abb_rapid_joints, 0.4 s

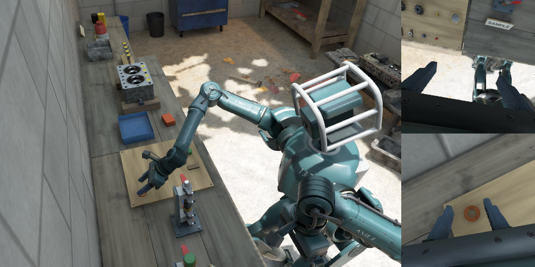R joints 112 37 -125 96 -122 57 88, 627 -230 860, 68 -16 -71, -23 -97 0, 56. L joints 170 52 -132 93 134 -115 33, 329 332 1155, 0 0 -100, 0 -100 0, 110. Torso joints 252. Base. Camera 642 637 1844, -22 -73 -65, -96 29 0
T_ROB_R: MoveAbsJ [112.3,36.7,-124.7,96.2,-122.3,56.9,88.0], vmax, fine, tool0;
T_ROB_R: g_MoveTo 55.8;
T_ROB_L: MoveAbsJ [169.8,52.3,-132.0,93.0,133.7,-115.3,33.3], vmax, fine, tool0;
T_ROB_L: g_MoveTo 110.0;
Set_torso [251.6];
Set_base [0.0,0.0,0.0];

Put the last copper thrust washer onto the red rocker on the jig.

T_ROB_R: MoveAbsJ [111.1,37.5,-124.3,96.2,-123.7,56.1,88.0], vmax, fine, tool0;
Set_base [-0.1,0.0,0.0];
